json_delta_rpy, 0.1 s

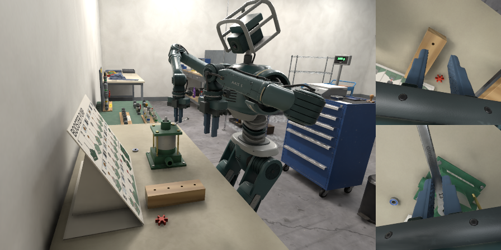R 319 -140 180, -1 -1 -100, -69 72 0, 13. L 310 271 252, -1 0 -100, -29 96 0, 31. Base. Camera 638 1021 523, -29 -91 -29, -95 29 4

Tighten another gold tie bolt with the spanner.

{"right": {"position": {"x": -2.7, "y": 3.4, "z": -0.9}, "rotation": {"roll": -0.4, "pitch": -0.1, "yaw": -4.2}, "grip": 0.00}}
